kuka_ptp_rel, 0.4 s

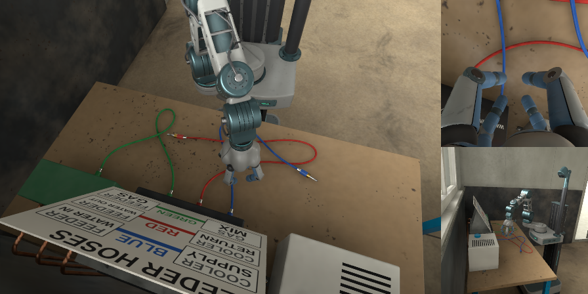R joints 44 -72 8 117 2 50 -37, 493 45 107, 9 3 -100, 43 90 7, 44, tips 0 -32 158, 31 0 158, 0 31 157, -32 0 157. Torso joints 585. Base. Camera 790 71 830, -45 -12 -88, -19 98 -4

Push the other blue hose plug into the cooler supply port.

PTP_REL {A1 -9.39, A2 -4.83, A3 2.39, A4 -1.27, A5 -1.26, A6 1.82, A7 -8.40}
